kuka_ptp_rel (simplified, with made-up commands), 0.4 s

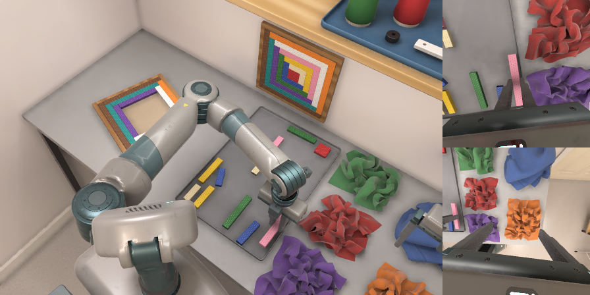R joints 109 58 -86 112 -73 104 -124, 520 -336 281, 0 0 -100, 0 -100 0, 128. L joints 82 20 -90 120 82 -91 106, 458 16 51, 0 0 -100, 10 -100 0, 21. Torso joints 629. Camera -31 -240 1172, 42 41 -81, 70 -72 -1

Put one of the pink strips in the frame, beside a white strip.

R: PTP_REL {A1 -0.08, A2 0.08, A3 -0.03, A4 0.06, A5 -0.07, A6 -0.08, A7 -0.04}
L: PTP_REL {A1 1.51, A2 13.75, A3 0.28, A4 4.84, A5 1.00, A6 0.90, A7 -26.12}
L: GRIP(0.0)
SET_torso({t1 0.9})
